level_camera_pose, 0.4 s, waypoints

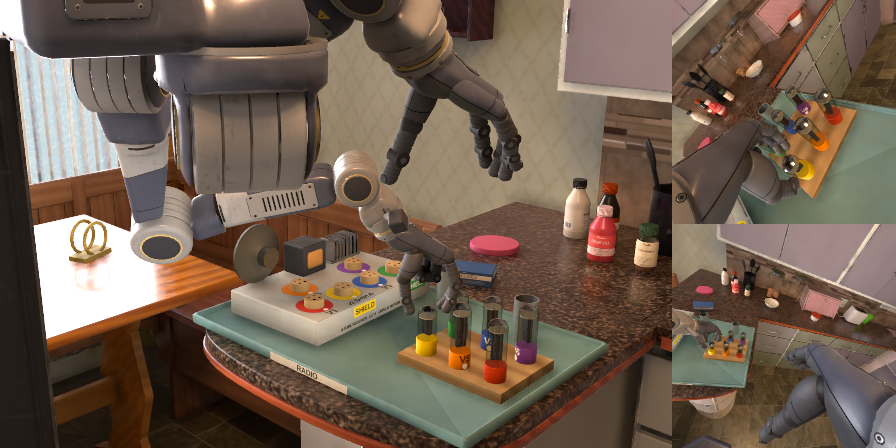R 108 190 808, -10 96 25, 91 -2 42, 96, tips 15 -12 123, 21 106 124, 4 106 125, -13 107 122, -28 104 102. L 142 496 1170, 0 100 0, -96 0 -29, 42, tips 15 -19 124, 24 -75 125, 7 -75 125, -10 -40 66, -21 -39 60. Base. Camera 603, 0 30 95, 100 0 0
R527547452490596525591498542096t500500500i500500500m500500500r500500500l500500500 L536624542500600500404500471042t500500500i500500500m500500500r500500500l500500500 B500500500

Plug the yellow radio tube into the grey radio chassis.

L536628542500600500404500471027t500493500i500509500m500509500r499500500
